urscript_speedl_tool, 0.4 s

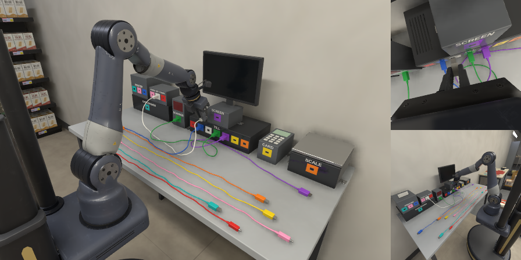R 31 426 1008, 32 88 34, 74 0 -68, 15. Base. Camera 551, 0 44 90, 100 0 0

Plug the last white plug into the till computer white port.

speedl(in_tool([-0.018, 0.001, 0.036, 0.02, 0.00, 0.01]), a=5)
rq_move(255)
set_base([0.000, 0.000, 0.000])
